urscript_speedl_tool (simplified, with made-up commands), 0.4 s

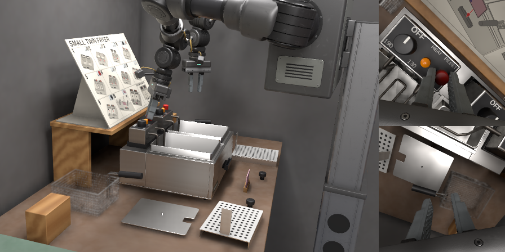R 43 325 1617, 1 100 1, -93 1 -38, 29. L -118 374 1354, -26 96 -7, -25 0 97, 20. Base. Camera 1378, 2 29 96, 100 -6 0

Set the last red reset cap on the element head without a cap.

right: speedl(in_tool([0.008, 0.023, -0.002, 0.00, 0.00, 0.00]), a=5)
right: rq_move(188)
left: speedl(in_tool([0.000, 0.001, -0.037, 0.00, 0.00, 0.00]), a=5)
left: rq_move(174)
set_base([0.000, 0.000, 0.000])
